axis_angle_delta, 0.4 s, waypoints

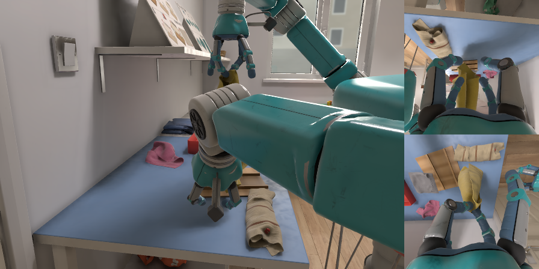R 429 -29 351, 1 0 -100, 76 65 1, 0, tips 0 -5 119, 75 0 122, 0 8 121, -76 0 122. L 445 158 139, 9 -61 -79, 68 62 -40, 47, tips 0 30 123, 30 0 123, 0 -30 123, -30 0 123. Base. Camera 405 646 371, 12 -96 -24, -99 -13 0

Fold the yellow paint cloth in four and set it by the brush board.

right position: 0.0 0.0 0.0; rotation: 0.01 0.01 -1.00 38.2; gripper: 0.0; thumb: 0.0 1.3 -0.9; index: 0.0 0.0 0.0; middle: 0.0 -2.5 -1.9; ring: 0.0 0.0 0.0
left position: -0.5 -0.8 0.6; rotation: -0.98 -0.03 0.18 8.0; gripper: 4.8; thumb: 0.0 0.1 0.0; index: 0.0 0.0 0.0; middle: 0.0 0.1 0.0; ring: 0.1 0.0 0.0
base: 0.0 0.0 0.0
